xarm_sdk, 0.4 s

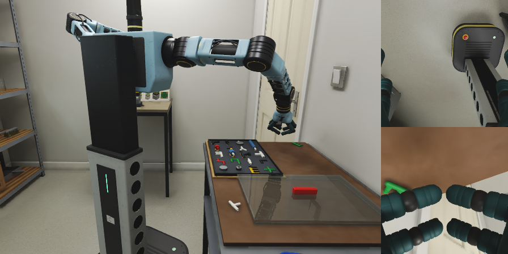R 412 -564 76, 36 2 -93, -3 100 1, 3, tips 19 -10 109, 19 9 109, -19 10 109, -19 -9 109. L 368 299 294, 0 0 -100, 0 -100 0, 112, tips 19 66 131, 19 -66 131, -19 -66 131, -19 66 131. Base. Camera -752 -724 430, 83 47 -29, 50 -87 1
right.set_servo_cartesian([412.2, -563.7, 76.0, 179.5, 21.0, -178.2])
right.set_gripper_position(20)
right.move_thumb(18.6, -9.7, 109.1)
right.move_index(18.6, 9.1, 108.7)
right.move_middle(-18.6, 9.6, 108.6)
right.move_ring(-18.6, -9.3, 109.0)
left.set_servo_cartesian([368.1, 298.6, 294.4, 180.0, 0.1, 0.0])
left.set_gripper_position(850)
left.move_thumb(18.6, 66.1, 131.0)
left.move_index(18.6, -66.1, 131.0)
left.move_middle(-18.6, -66.1, 131.0)
left.move_ring(-18.6, 66.1, 131.0)
base.move(0.0, 0.0, 0.0)

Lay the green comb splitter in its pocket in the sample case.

right.set_servo_cartesian([468.8, -629.9, 72.1, 179.8, 23.5, -212.4])
right.set_gripper_position(23)
right.move_thumb(18.6, -10.0, 109.0)
right.move_index(18.6, 10.0, 108.9)
right.move_middle(-18.6, 9.9, 108.7)
right.move_ring(-18.6, -9.1, 108.6)
left.set_servo_cartesian([368.2, 298.6, 294.3, 180.0, 0.2, 0.0])
